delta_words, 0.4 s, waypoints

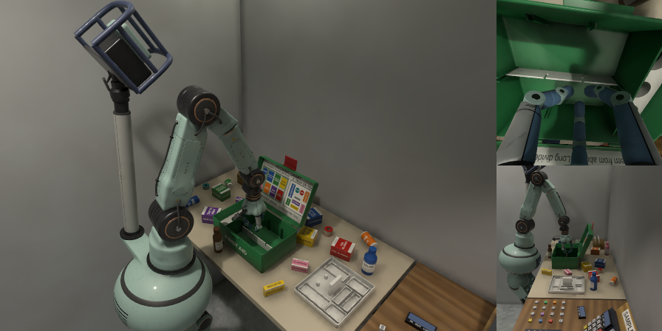R 16 878 991, 4 100 5, -31 -3 95, 21, tips 0 -18 146, 16 9 146, -16 10 147. Base. Camera 962, -1 51 86, 100 1 0

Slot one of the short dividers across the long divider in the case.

R left 40 up 60 away 90 tipnear 2 ccw 24 open 3t500498501i501501500m499501500 B500500499
